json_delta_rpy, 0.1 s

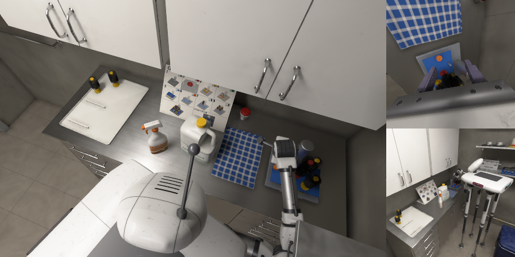R 698 -172 247, 48 0 -88, 84 30 46, 66. Base. Camera 114 -97 1124, 45 29 -85, 58 -81 3

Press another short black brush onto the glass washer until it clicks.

{"arm": {"position": {"x": 3.4, "y": 16.0, "z": 5.4}, "rotation": {"roll": -0.8, "pitch": -2.6, "yaw": 2.8}}}
